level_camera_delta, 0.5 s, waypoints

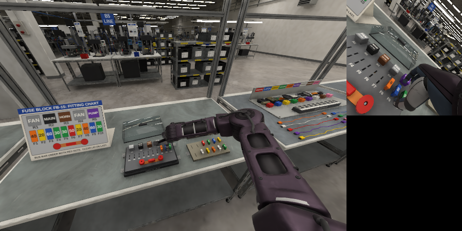R -42 518 440, -1 100 -1, -30 1 95, 26, tips 13 13 104, 12 66 105, 6 37 56, -9 35 50, -18 34 44. Base. Head -14 35. Camera 602, 0 58 81, 100 0 0

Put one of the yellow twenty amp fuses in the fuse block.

R695496498501504499501t500500500i501500500m499499507r500499505l501499505 B500500500 E499500
